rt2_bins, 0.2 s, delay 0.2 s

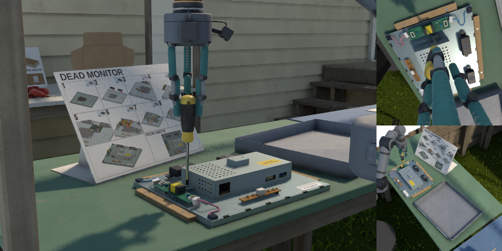R 539 185 202, 0 1 -100, 90 44 0, 37. Base. Camera -252 756 362, 79 -57 -20, -59 -81 0

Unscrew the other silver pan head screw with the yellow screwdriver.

0 129 128 128 128 128 133 199 128 128 128
